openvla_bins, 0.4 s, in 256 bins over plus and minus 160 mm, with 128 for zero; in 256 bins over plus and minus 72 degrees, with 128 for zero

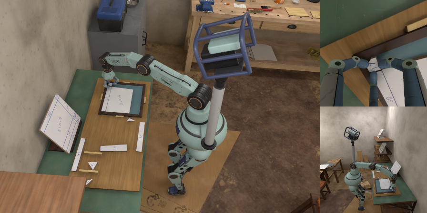R -375 -162 1971, -3 64 76, 57 64 -52, 24, tips 0 -21 133, 17 10 132, -17 10 132. Base. Camera 1443, 6 -65 -76

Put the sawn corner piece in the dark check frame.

128 127 127 128 128 128 36 128 123 131 132 132 131 124 133 131 128 128 128
